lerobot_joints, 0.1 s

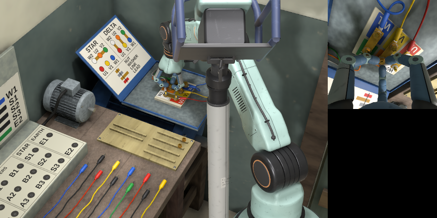R joints -6 39 71 -1 59 -131, 589 60 28, 1 0 -100, -74 68 0, 16, tips 0 -16 132, 14 8 132, -14 8 132. Torso joints 166. Base. Camera -847 685 1344, 68 -28 -67, -37 -93 2
{"j1.pos": -5.6, "j2.pos": 38.9, "j3.pos": 70.7, "j4.pos": -1.1, "j5.pos": 58.9, "j6.pos": -131.4, "grip.pos": 11, "thumb_x.pos": 0.0, "thumb_y.pos": -15.8, "thumb_z.pos": 132.3, "index_x.pos": 13.6, "index_y.pos": 7.6, "index_z.pos": 132.4, "middle_x.pos": -13.8, "middle_y.pos": 8.3, "middle_z.pos": 132.3, "t1.pos": 165.8, "forward.pos": 0.0, "left.pos": 0.0, "turn_left.pos": 0.0}

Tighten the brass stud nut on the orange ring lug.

{"j1.pos": -5.6, "j2.pos": 38.9, "j3.pos": 70.8, "j4.pos": -1.1, "j5.pos": 58.9, "j6.pos": -131.0, "grip.pos": 5, "thumb_x.pos": 0.0, "thumb_y.pos": -10.8, "thumb_z.pos": 132.3, "index_x.pos": 9.5, "index_y.pos": 5.6, "index_z.pos": 132.4, "middle_x.pos": -9.8, "middle_y.pos": 5.3, "middle_z.pos": 132.3, "t1.pos": 165.8, "forward.pos": 0.0, "left.pos": 0.0, "turn_left.pos": 0.0}
